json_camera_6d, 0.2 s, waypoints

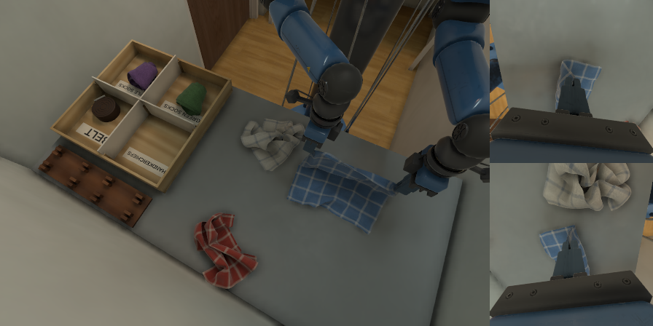R 175 -44 658, -2 47 88, 48 -77 42, 2. L 395 61 606, -2 48 88, -49 77 -42, 2. Base. Camera 731, -4 -37 -93
{"right": {"position": [0.175, -0.044, 0.658], "rotation": [-0.878, -0.431, 0.207, 0.477, -0.770, 0.423], "gripper": 0.002}, "left": {"position": [0.395, 0.061, 0.606], "rotation": [0.874, 0.433, -0.219, -0.485, 0.766, -0.422], "gripper": 0.002}, "base": [0.000, 0.000, 0.000]}

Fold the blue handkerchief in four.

{"right": {"position": [0.170, -0.032, 0.658], "rotation": [-0.882, -0.423, 0.206, 0.470, -0.783, 0.407], "gripper": 0.004}, "left": {"position": [0.391, 0.072, 0.609], "rotation": [0.878, 0.425, -0.218, -0.478, 0.779, -0.407], "gripper": 0.000}, "base": [0.000, 0.000, 0.000]}
